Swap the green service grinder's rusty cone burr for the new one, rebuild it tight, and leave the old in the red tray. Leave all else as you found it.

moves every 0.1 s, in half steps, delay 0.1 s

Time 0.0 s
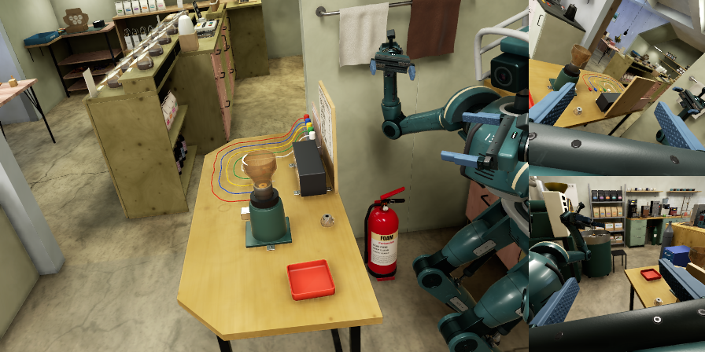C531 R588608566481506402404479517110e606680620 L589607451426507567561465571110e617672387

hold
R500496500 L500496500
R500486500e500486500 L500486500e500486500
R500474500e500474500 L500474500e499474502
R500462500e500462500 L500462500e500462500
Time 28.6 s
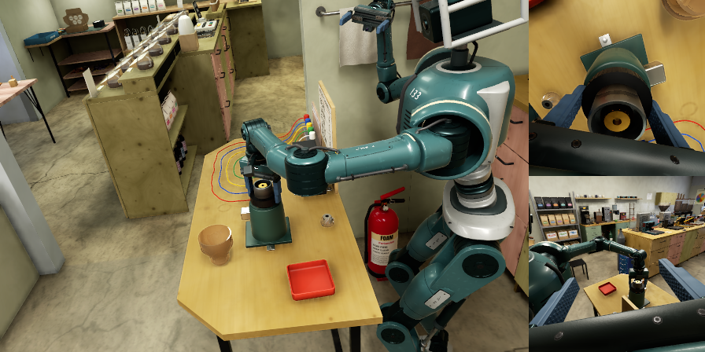C531 R564571578448506415416479550110e600642622 L478668500500600501409500542082e507609430

L499500498500444500500e500494500
L500500500500474500500
hold
hold
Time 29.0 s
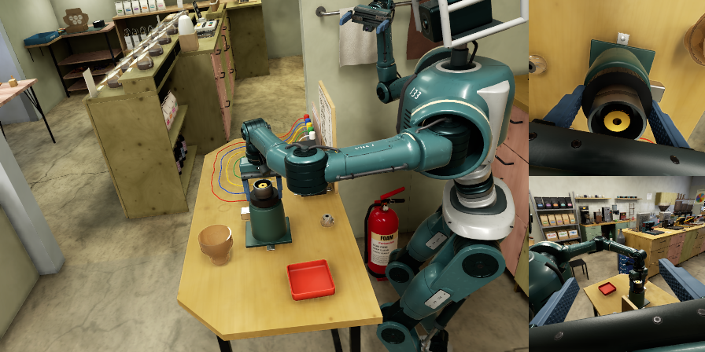C531 R564571578448506415416479550110e600642622 L478668500500600500400500502082e507608430

hold
L499500498500500500510
hold
hold
hold
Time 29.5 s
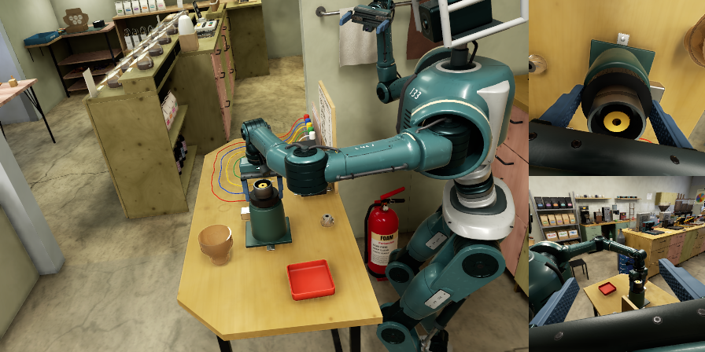C531 R563571578448506415416479550110e600642622 L478668500500600500400500502092e507608430

L501500502500514500500
L501500502500540500500
L500500500500568500500
L500500500500590500500
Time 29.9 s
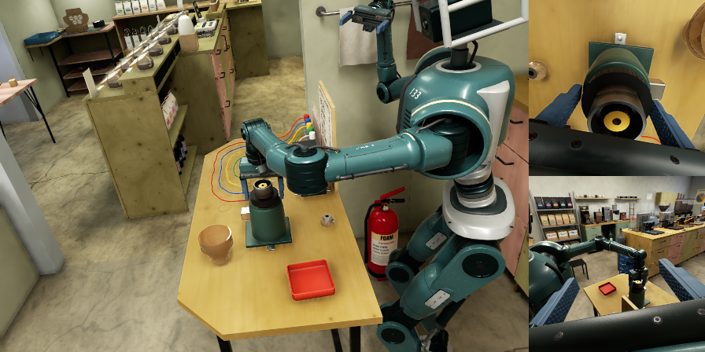C531 R563571578448506415416479550110e600642622 L478668500500600500401500515092e507608430

L500500500500600500500
L500500500500604500500
L500500500500604500500
L500500500500604500500
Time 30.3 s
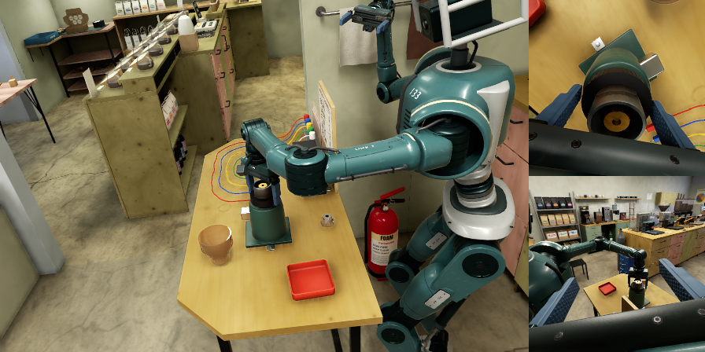C531 R563571578448506415416479550110e600642622 L478668500500600501443500582092e507609430

L500500500500604500500
L500502500500606500500e501494502
L500502500500606500500
L500498500500604500500
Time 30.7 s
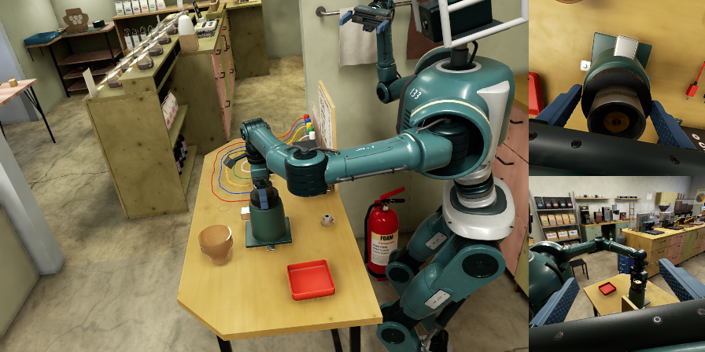C531 R563571578448506415416479550110e600642622 L478669500500600500509500600092e507609431

L500498500500604500500
L500500500500604500500
L500500500500604500500
L500500500500604500500
